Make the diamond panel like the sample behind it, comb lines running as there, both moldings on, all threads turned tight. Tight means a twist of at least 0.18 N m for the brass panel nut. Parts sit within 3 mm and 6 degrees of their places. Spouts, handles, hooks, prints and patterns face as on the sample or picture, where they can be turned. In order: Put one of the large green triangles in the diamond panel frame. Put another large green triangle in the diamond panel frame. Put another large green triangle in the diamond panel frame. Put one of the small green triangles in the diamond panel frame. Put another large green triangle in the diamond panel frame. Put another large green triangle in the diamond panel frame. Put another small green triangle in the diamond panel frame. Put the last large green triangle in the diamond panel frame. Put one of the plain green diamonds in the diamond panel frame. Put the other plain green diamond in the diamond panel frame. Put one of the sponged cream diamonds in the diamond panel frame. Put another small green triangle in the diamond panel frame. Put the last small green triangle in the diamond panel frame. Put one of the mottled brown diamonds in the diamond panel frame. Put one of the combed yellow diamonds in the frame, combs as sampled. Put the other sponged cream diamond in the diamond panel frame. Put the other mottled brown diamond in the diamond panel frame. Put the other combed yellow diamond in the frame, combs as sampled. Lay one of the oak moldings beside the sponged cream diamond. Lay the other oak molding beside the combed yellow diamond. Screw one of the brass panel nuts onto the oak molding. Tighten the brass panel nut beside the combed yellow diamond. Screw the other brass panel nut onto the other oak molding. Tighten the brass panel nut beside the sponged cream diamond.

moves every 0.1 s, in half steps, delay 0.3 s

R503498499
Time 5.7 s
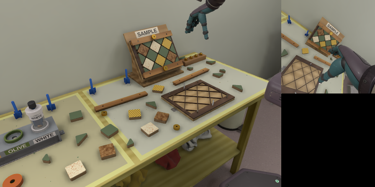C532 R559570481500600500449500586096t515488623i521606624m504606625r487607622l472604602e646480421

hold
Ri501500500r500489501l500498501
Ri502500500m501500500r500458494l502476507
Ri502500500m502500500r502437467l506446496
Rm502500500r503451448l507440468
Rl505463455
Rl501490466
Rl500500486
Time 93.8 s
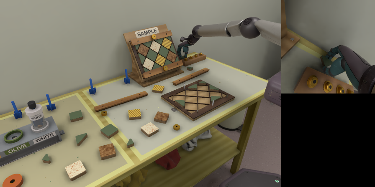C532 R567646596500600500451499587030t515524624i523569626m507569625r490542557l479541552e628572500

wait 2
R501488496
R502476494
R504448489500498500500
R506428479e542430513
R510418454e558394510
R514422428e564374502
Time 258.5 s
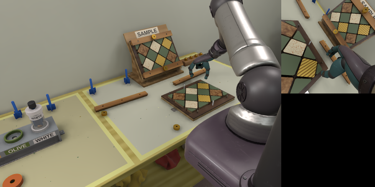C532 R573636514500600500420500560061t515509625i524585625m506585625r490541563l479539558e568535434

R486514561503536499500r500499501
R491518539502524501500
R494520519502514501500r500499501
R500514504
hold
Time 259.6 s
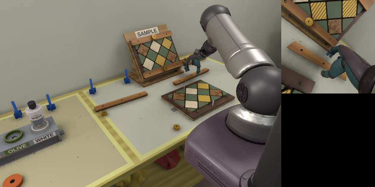C532 R570641529500600501441499581061t515509625i524585625m506585625r490540566l478538559e563545437

R500510496
R500518496t500504500i500495500m500495500
R500522496t500504500i500496500m500496500
R499522497
R499516497
R499508497t500506499i500496500m500496499r500500498l501501499
Rt500501500i500499500m500499500r500500499l501501500
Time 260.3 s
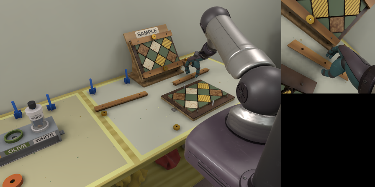C532 R570645529500600501441499581048t515515625i524578625m506578625r490540566l478538559e563547438

Ri500501500r500500501
Ri500502500r500500501l500500501
Rm500501500
hold
Rt500506500i500495500m500495500
R499500497
Rt500506500i500495500m500495500
Rt500505500i500495500m500495500
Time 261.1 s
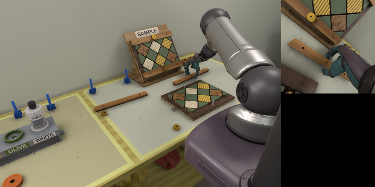C532 R570646529500600501441499581044t515517625i524576625m506576625r490540566l479539559e563548438

Rt500505500i500495500m500495500
Rt500505500i500495500m500495500
Rt500503499i500499499m500499499
Rt500508498i499497499m500497499r500500499l500500499
Rt501513497i499495499m500495498r500500497l500500497
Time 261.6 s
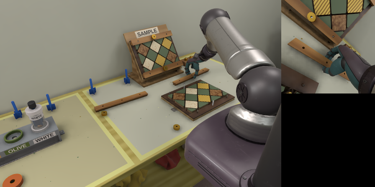C532 R570646529500600501441499581030t515524625i524569626m506569626r490540566l479539560e563548438

Rt501514497i499494499m500494498l501500497
Ri499493499m500493498r500500497
Rr500500497l501501498
Rr500500497l500500498
R499488497r500500497l500500498
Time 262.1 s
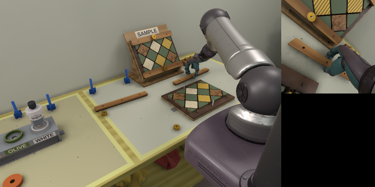C532 R570646529500600501441499581028t515526625i524569625m506569625r490540563l479539557e563548438

R500476496r500500497l500500498
R496454490500502500500
R490436477r500501498l500501498
R475426449e470408467
R464430419501502498500e463388453
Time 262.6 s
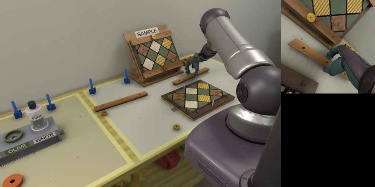C532 R570643528500600501442499581028t515525625i523568626m507568625r491540559l479540553e563546437

R451448390500504500500r499501499l500501499e461382441
R444470376e462394438
R444488376498502499500e471412443
R448498387498502499500r500501499
R459502404
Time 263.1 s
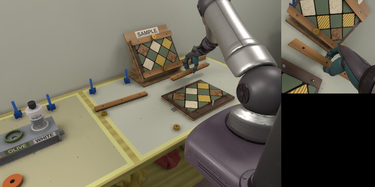C532 R563632515500600501443499582028t515525625i523568626m507568625r490541557l478541552e556524428

R467504422498502499500
R477506444
R484508464
R493510480
R497512490
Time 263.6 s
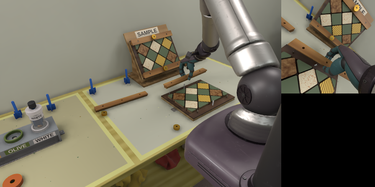C532 R554631494500600501445499583028t515525625i523568626m507568625r490542556l478542551e552512419

hold
hold
R501500498
hold
hold
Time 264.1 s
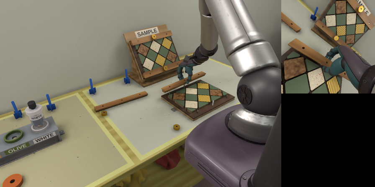C532 R552634491501600500445500583028t515525625i523568626m507568625r490542556l478542551e552512419

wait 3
R501500498
R501504498
R501506498
R501510498
R501514498
R501518498
R501520498
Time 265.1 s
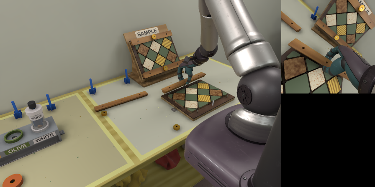C532 R552635491500600500445500583028t515525625i523568626m507568625r490542556l478542551e552513420

R501518498
R501516498
R501512498
R500510500
hold
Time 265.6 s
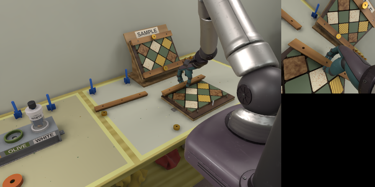C532 R552639491500600500445500583028t515525625i523568626m507568625r490542556l478542551e552516422

hold
hold
R501500498t500507499i500497499m499497499
Rt500501500i500499500m500499500
Rt500498500i500502500m500502500
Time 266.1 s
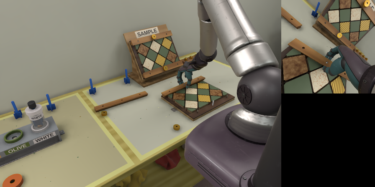C532 R552640491501600500445500583028t516525625i523568626m507568625r490542556l478542551e552517422

R501498498t500496500i500504500m500504500
R501490496t500491500i500509500m500509500r500499502l500499501
R497482497t500490500m500507500r500497503l500499504
R473474491502502501500t500494500i500504500r500499506l500499503
R447472483t500499500r500500504l501499505
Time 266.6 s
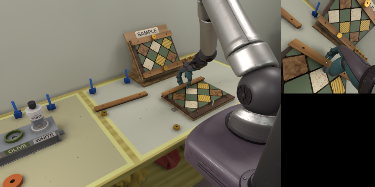C532 R552640491501600500445500583038t515521625i524573626m506573626r490542557l478541551e552516422

R410476473500504500500r500499503l501499504
R383484464500504500500m500499500r500500502l501499504
R366492459500506500500r500500502l500500502
R360496457500506500500r500500502
R357498458500506500500r500500502l500500501
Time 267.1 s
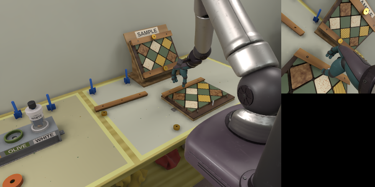C532 R539635488500600501446500584047t515516625i524578626m506578626r490540563l479539558e547512417

R357498458500506500500
R356498457
R356498455500504500500
R358500456500506500500
R360502457
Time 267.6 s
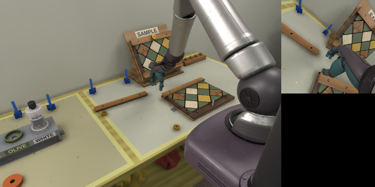C532 R506635479500600500450500587046t515516625i524578626m506577626r490540566l479539560e533510409

R369506461500506500500
R380510465
R403516472
R427522477501502503500
R458524487
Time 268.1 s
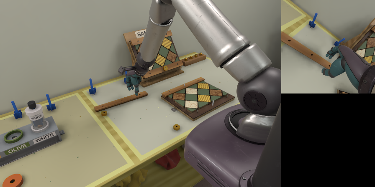C532 R480636472501600500453500588046t515516625i524578626m506577626r490540566l479539560e519514401

R481522494
R496514499500502500500
hold
hold
hold
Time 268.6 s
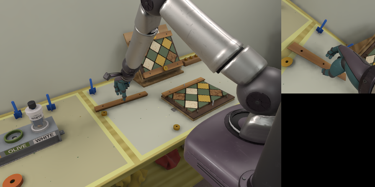C532 R470641469500600500454500589046t515516625i524578626m506577626r490540566l479539560e511519398

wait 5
R504498500
hold
hold
R504504501
R502510501500498500500
R503518499
R503522499
R503522497
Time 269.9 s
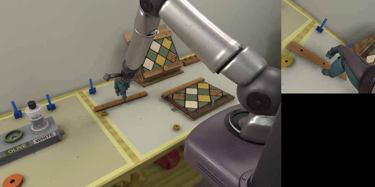C532 R470642469500600500454500589046t515516625i524578626m506577626r490540566l479539560e511520398

R501516498
hold
R503504499
hold
hold
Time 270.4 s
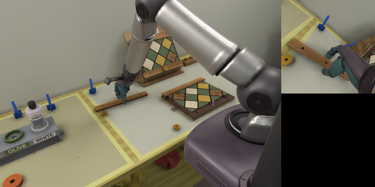C532 R470646469500600500454500589046t515516625i524578626m506577626r490540566l479539560e508523397

hold
Rt500506500i500494500m500494500
R501500498
Rt500506500i500494500m500494500
Rt500505500i500493500m500494500
Rt500505500i500493500m500494500
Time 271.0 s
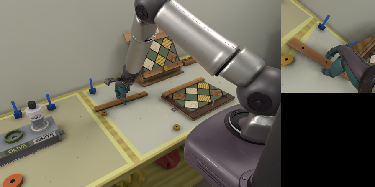C532 R470646469500600500454500589038t515520625i524573626m506572626r490540566l479539560e508524397

Rt499505500i500493500m500497500
Rt500504499i500497499m500498499
Rt500510497i499496498m500496498r500501499l500500498
Rt501515496i499494498m500494497r500500497l501500497
Rt501515496
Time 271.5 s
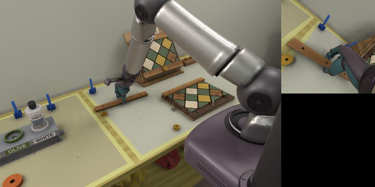C532 R470646469500600500454500589030t515523625i524567626m506567626r490540566l479539560e508524397

Ri499493498r500500497l501501497
Rm499493498r500500497
R503492499t501513497r500500497l500500498
R504482500r500500497l500500498
R510464497499498502500
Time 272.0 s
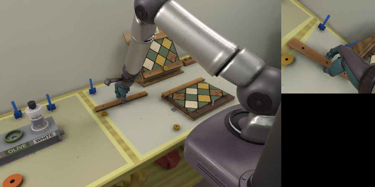C532 R470646469500600500454500589028t515525624i524567625m506567625r490540561l479540555e508524397

R520444497r500501497l500501498
R546430493
R582430488500498500500
R615442481500496500500r499501499l500501499e545436475
R637462480500496500500e529450471
